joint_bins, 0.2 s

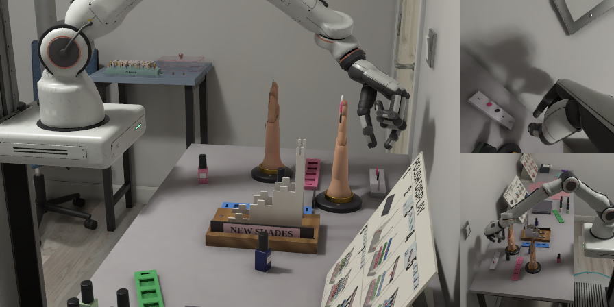R joints -17 44 81 -63 42 42, 793 118 143, -3 -33 -94, 100 -7 -1, 5, tips 21 48 177, 22 85 178, 9 62 106, -14 57 94, -30 55 85. Torso joints 586. Base. Camera 693 -1384 627, -17 93 -33, 98 17 -1

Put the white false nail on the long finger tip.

128 142 125 116 123 143 9 128 128 128 128 128 128 128 128 128 128 128 128 128 128 128 128 128 128 128
